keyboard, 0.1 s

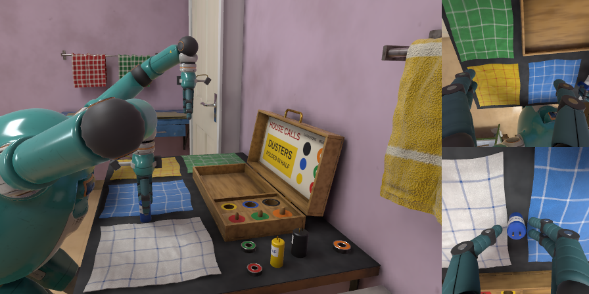R -197 362 762, 0 100 1, -25 -1 97, 44, tips 0 -31 146, 12 30 147, -12 30 147. L -117 166 1136, 0 100 0, 12 0 -99, 126, tips 0 75 145, 12 -74 147, -12 -74 147. Base. Camera 413, 0 25 97, 100 -2 0

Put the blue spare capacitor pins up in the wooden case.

R> x6 thumb 0 5 0 index 0 -5 0 middle 0 -5 0
